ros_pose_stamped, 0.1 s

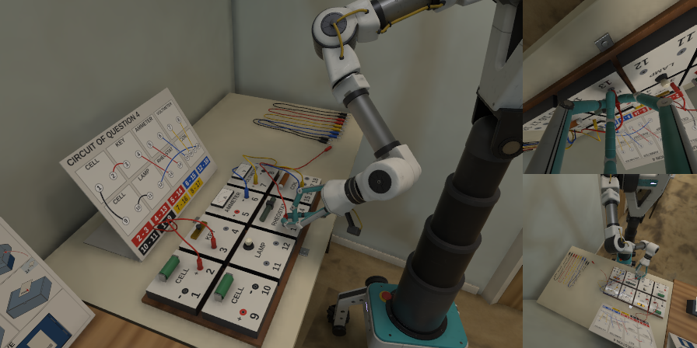R 450 74 69, 66 -28 -69, 75 30 59, 16, tips 0 3 196, 15 14 197, 19 -10 178. Base. Camera 444 753 711, 9 -79 -60, -99 -12 0
pose: {position: {x: 0.4500, y: 0.0742, z: 0.0687}, orientation: {x: 0.580, y: 0.715, z: 0.108, w: 0.376}}
gripper: {position: 0.0164}
thumb: {thumb_x: 0.0000, thumb_y: 0.0025, thumb_z: 0.1956}
index: {index_x: 0.0152, index_y: 0.0137, index_z: 0.1970}
middle: {middle_x: 0.0185, middle_y: -0.0096, middle_z: 0.1782}
base: {forward: 0.0000, left: 0.0000, turn_left: 0.000}

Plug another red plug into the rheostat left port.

pose: {position: {x: 0.4501, y: 0.0734, z: 0.0664}, orientation: {x: 0.579, y: 0.716, z: 0.106, w: 0.376}}
gripper: {position: 0.0012}
thumb: {thumb_x: 0.0000, thumb_y: 0.0090, thumb_z: 0.1935}
index: {index_x: 0.0013, index_y: 0.0010, index_z: 0.1914}
middle: {middle_x: 0.0179, middle_y: -0.0104, middle_z: 0.1784}
base: {forward: 0.0001, left: 0.0000, turn_left: 0.000}
